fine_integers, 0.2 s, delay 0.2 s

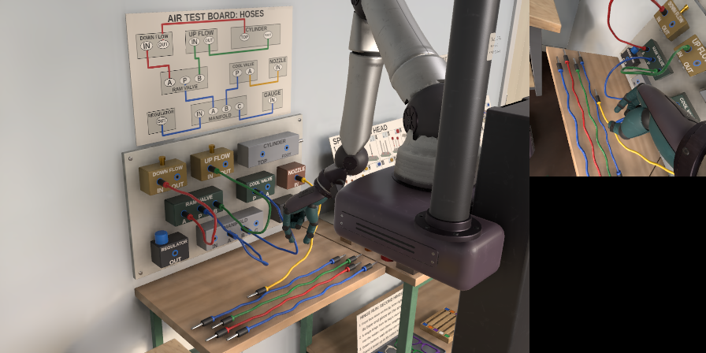R 429 -46 1004, 4 -4 -100, 75 66 0, 10, tips 15 29 125, 15 64 126, 7 44 74, -10 40 66, -22 39 59. Base. Camera -405 790 1604, 71 -61 -35, -66 -75 0
42869,-4574,100439,12755,28160,-330,962,1539,2929,12482,1506,6426,12573,655,4355,7401,-968,4034,6596,-2168,3887,5945,0,0,0

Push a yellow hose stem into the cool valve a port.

41664,-1166,96145,17798,27818,1777,973,1525,2935,12483,1568,6412,12580,649,4354,7358,-968,4038,6607,-2152,3881,5942,12,0,0
